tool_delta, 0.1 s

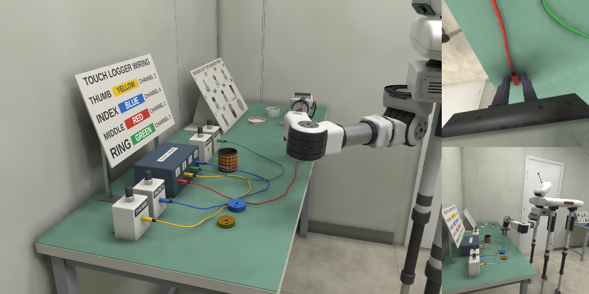R 284 549 1381, 7 95 32, -97 0 23, 25. Base. Camera 563, 0 35 94, 100 1 0

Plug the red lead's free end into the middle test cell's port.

R500500501500500500476
